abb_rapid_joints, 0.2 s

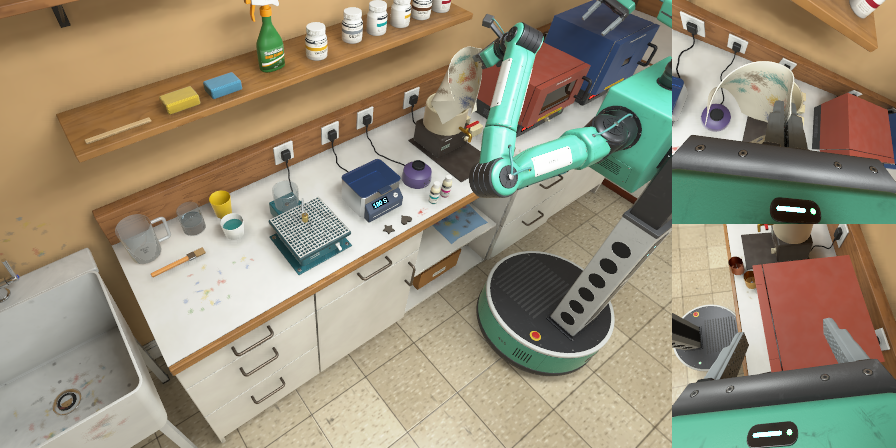R joints 125 80 -100 113 -49 74 -54, 483 -317 1303, 20 66 -73, 98 -6 21, 91. L joints 108 85 -60 128 -85 81 56, 463 371 1393, 76 -21 -62, 1 -95 33, 2. Torso joints 715. Camera -335 1453 2081, 54 -37 -75, -57 -82 0
T_ROB_R: MoveAbsJ [125.5,79.6,-100.4,113.3,-48.6,74.4,-54.0], vmax, fine, tool0;
T_ROB_R: g_MoveTo 91.2;
T_ROB_L: MoveAbsJ [107.9,85.1,-59.7,127.7,-84.7,81.4,56.0], vmax, fine, tool0;
T_ROB_L: g_MoveTo 2.1;
Set_torso [715.1];

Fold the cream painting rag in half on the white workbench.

T_ROB_R: MoveAbsJ [122.8,85.3,-100.9,113.4,-42.6,73.5,-59.8], vmax, fine, tool0;
T_ROB_L: MoveAbsJ [111.2,78.0,-61.4,130.1,-84.5,84.5,60.1], vmax, fine, tool0;
T_ROB_L: g_MoveTo 0.0;
